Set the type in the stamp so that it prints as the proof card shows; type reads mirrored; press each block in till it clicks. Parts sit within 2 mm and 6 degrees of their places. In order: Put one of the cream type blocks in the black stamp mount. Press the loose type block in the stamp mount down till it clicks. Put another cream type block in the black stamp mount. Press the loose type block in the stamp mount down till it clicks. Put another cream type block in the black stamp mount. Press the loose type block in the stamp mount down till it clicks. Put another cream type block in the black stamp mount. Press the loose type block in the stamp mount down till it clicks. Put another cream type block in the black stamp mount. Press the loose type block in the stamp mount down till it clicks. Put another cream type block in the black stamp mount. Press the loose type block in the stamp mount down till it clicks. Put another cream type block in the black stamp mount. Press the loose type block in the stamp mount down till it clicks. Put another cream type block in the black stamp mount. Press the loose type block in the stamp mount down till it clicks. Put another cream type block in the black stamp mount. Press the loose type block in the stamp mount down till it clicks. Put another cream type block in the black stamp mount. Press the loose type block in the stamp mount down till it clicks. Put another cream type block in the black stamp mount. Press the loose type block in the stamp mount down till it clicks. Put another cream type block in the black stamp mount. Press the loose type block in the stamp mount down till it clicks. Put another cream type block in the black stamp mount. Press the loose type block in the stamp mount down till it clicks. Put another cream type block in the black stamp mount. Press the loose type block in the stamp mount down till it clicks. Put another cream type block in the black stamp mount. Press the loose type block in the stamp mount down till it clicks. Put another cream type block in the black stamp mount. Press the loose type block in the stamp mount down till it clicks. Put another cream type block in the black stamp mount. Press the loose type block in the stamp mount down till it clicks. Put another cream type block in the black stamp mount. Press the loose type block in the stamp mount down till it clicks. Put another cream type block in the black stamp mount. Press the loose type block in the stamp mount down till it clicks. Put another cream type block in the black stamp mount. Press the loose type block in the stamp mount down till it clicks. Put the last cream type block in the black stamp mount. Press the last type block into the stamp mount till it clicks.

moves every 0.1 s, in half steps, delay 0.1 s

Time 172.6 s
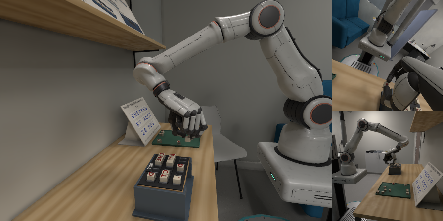C513 R518562387506600499590494458004t525548655i525583657m509564589r486561580l469559572e578466395

R472502404496476501500
R477506423496480501500
R483508446499484502500
R491508465499490502500
R495506483
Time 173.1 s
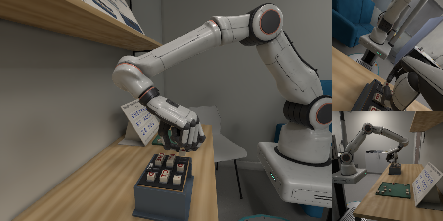C513 R512564368507600500596493474004t525548655i525583657m509564589r486561580l469559572e571471385

R499504496
hold
R502500501498500501500
hold
R502498501
